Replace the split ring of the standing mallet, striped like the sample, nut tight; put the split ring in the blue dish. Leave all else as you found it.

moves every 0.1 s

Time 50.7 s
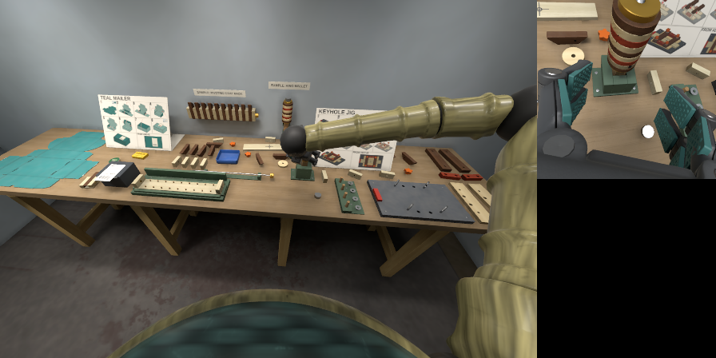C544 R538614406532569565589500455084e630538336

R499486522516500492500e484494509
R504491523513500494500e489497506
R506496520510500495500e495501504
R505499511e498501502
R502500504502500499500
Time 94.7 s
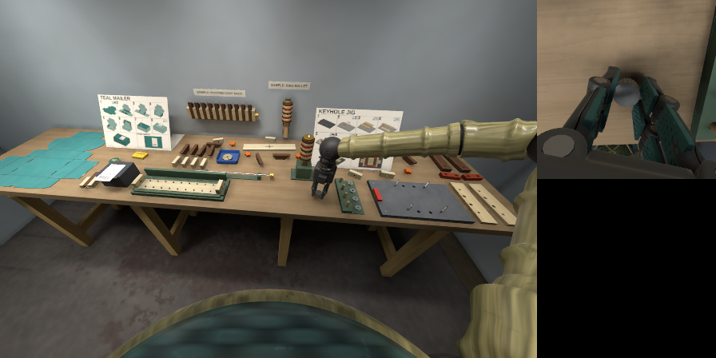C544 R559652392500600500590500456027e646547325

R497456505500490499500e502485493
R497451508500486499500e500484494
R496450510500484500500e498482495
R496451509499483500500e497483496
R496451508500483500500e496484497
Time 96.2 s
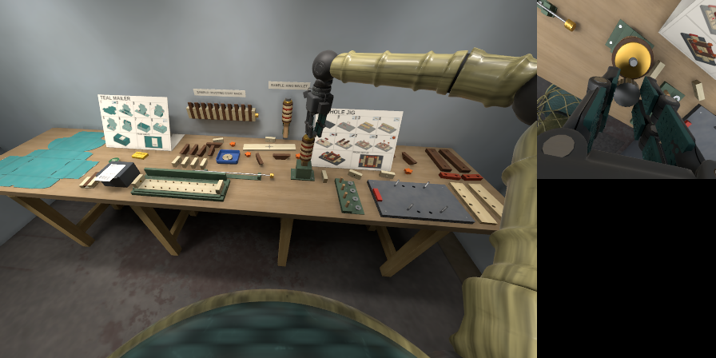C544 R548595421500600500598500520027e628528332

R499500501
hold
hold
hold
R498500508
R496500516
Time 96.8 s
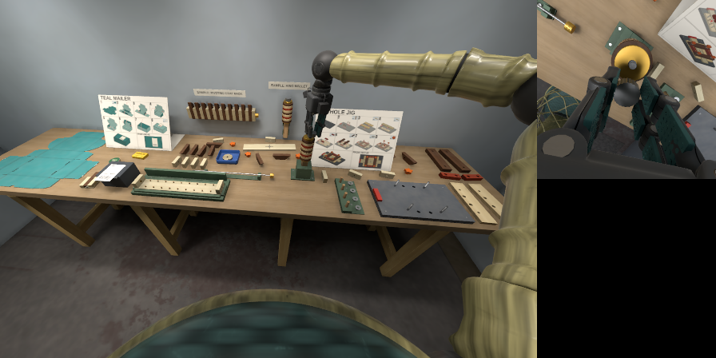C544 R548595423500600500598500520027e627528333

R495502517
R496503513
R498503506
R499503501
R500504500
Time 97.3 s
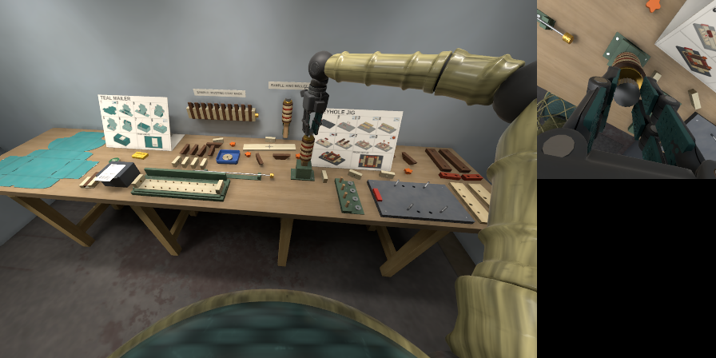C544 R546596429500600500598500520027e623528337

R500505500
R499505500e501505502
R499504500
R500502500
hold
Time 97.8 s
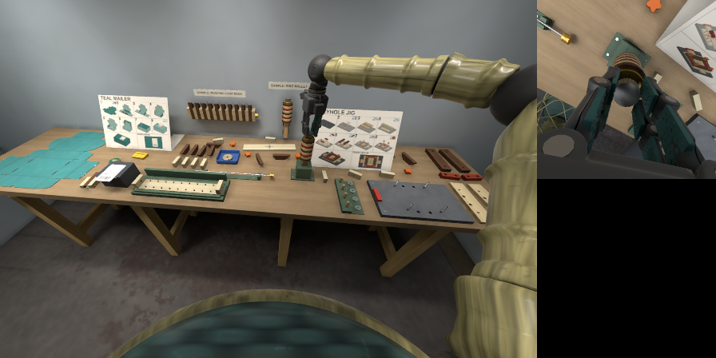C544 R546598429500600500598500520027e623530337

hold
R499502500500522500500
R499502499500543500500e497492498
R499502499500551500500
R500502500500552500500e495489498
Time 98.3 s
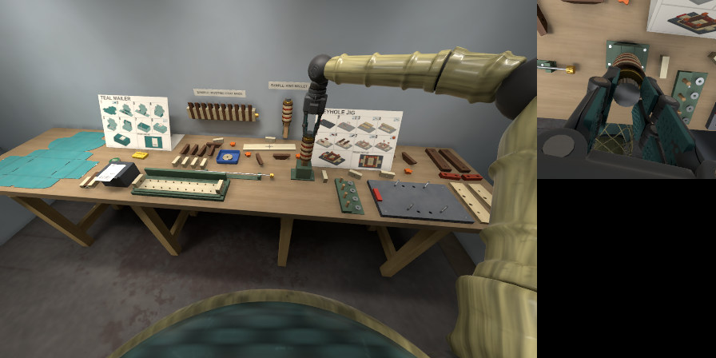C544 R546598429500600501592500460027e622526336

R500503500499551500500
R500503500499551500500e493488498
R500503499500552500500
R500503499500553500500e492487498
R500503500499554500500
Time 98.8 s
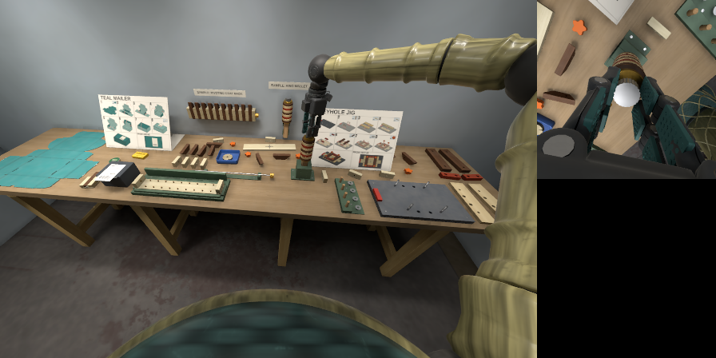C544 R546598429500600501528501404027e619519335

R500503500499554500500e490487499
R500503499499555500500
R500503499499554500500e488485498
R500503499499554500500
R500503499499555500500e486485498
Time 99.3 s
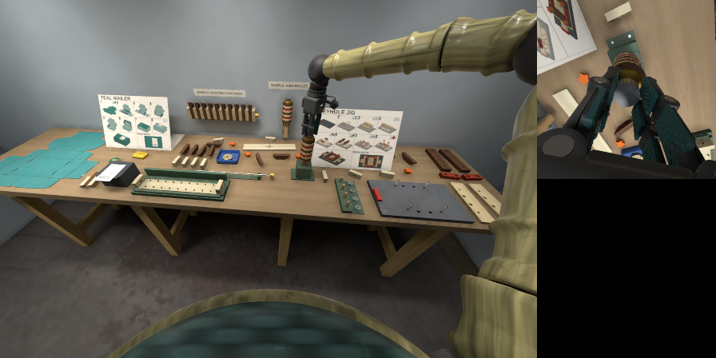C544 R546598429500600501426500433027e613510333

R499503499499554500500
R500504499499554500500e483484498
R500504500499554500500e483484498
R500504500499555500500e481483498
R500504499499554500500e478482497
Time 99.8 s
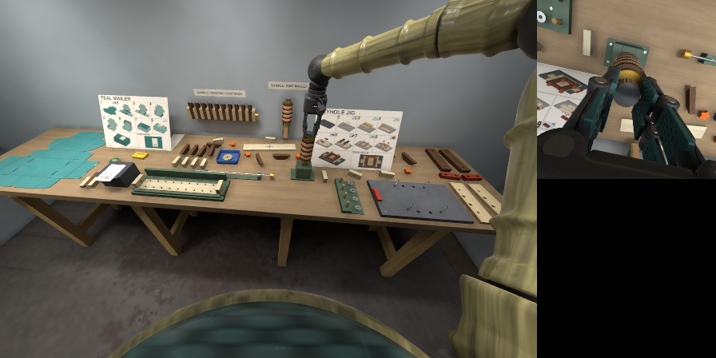C544 R546598429500600501404499528027e604501331

R500504499499554500500e477482496
R500504499499555499500e474483497
R500504500499555499500e472483497
R500504499499555499500e470483497
R500505499499554499500e468484497
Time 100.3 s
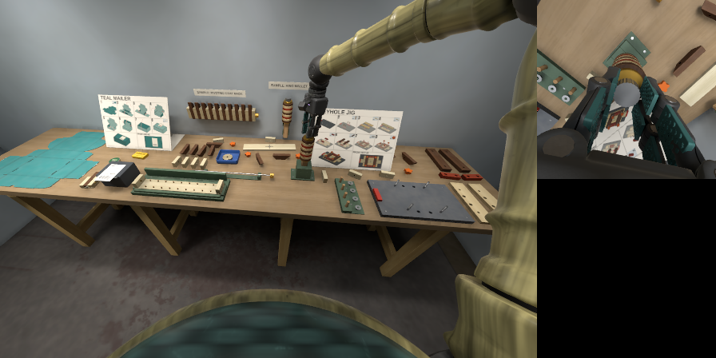C544 R546598429499600501464499593027e591491329

R500505499499554499500e466485497
R500505499499554499500e465487498
R500505499499544499500
R500505499499529499512
R500505499499515500500
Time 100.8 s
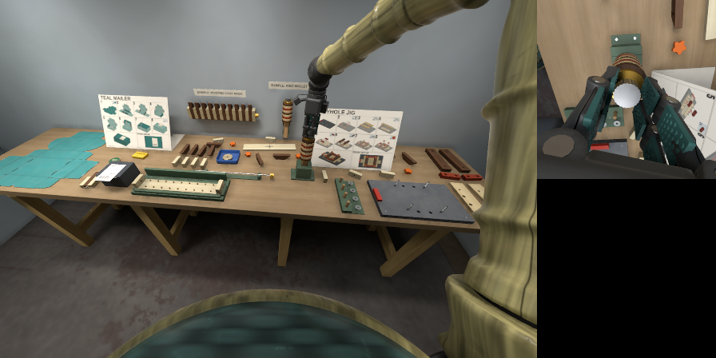C544 R546599429500600501547499588037e575484327

R500504500499506500500
hold
hold
hold
hold
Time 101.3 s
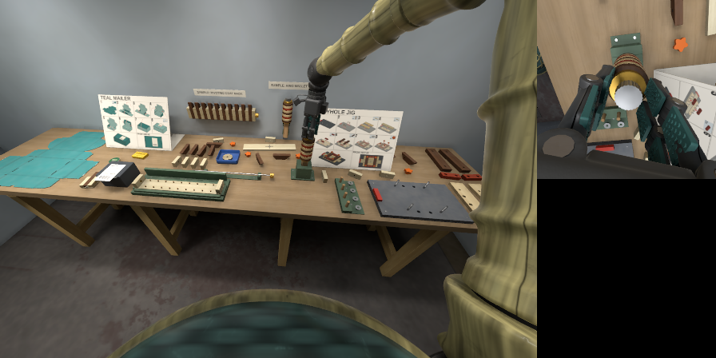C544 R546599429500600500550500587039e574484327

hold
hold
R499499500500477500500e517506502
R499499500500454500500
R501500500500445501500e536515504
R501500500500445501500
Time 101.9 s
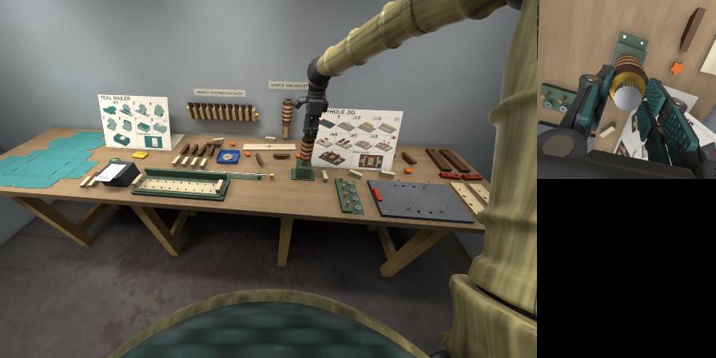C544 R546599429500600500508500600039e584488328

R499499500500445500500e533518505
R499499500500445500500
R500499500500445501500
R500500500500445501500e527519505
R499500500500445500500
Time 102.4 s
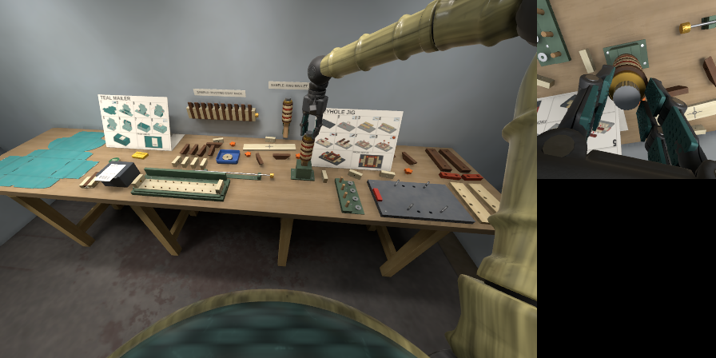C544 R546599429500600500412500548039e600498330

R499500500500445500500e522521505
R499499500500445500500
R500500499500445500500e520520504
R499500499500445501500
R500500500500446501500e516519504
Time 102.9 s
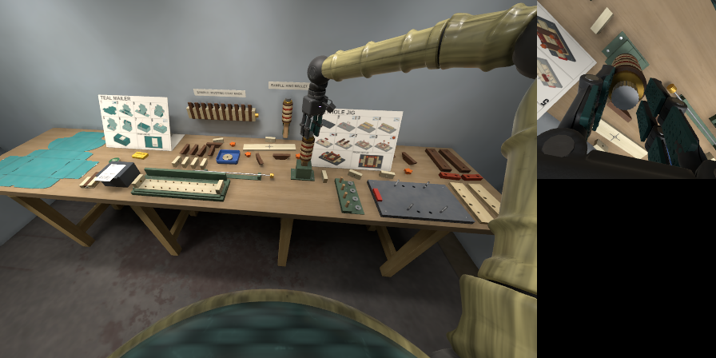C544 R546599428500600500410500457039e611508333

R500500500500446500500
R499499500500447500500e512517504
R499499500500448500500
R500500500500448500500e511516503
R500500500500448500500
